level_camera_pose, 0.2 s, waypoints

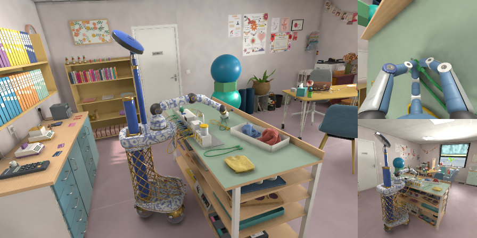R 440 769 1937, 29 64 71, -24 77 -60, 9, tips 0 -10 144, 13 5 146, -13 2 145. Base. Camera 1660, -3 36 93, 100 8 0
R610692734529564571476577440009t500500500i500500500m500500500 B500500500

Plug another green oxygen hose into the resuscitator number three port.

R607667727529565571476576440000t500502499i490497496m509500497 B500499500
